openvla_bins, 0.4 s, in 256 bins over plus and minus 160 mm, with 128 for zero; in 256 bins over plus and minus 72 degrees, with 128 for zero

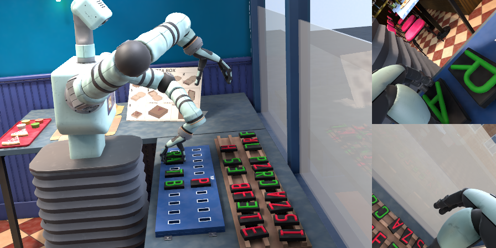R 84 -135 1456, 8 95 30, 100 -8 0, 81, tips 13 -10 103, 18 89 104, 3 90 105. L -48 149 1916, 8 95 30, 100 -8 -1, 69, tips 13 1 105, 18 -80 106, 4 -81 105. Base. Camera 743, -8 -95 -30

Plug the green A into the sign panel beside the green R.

128 128 128 128 128 128 255 128 128 128 128 128 128 128 128 128 128 117 125 128 127 128 236 128 141 128 128 119 127 128 122 128 128 128 128
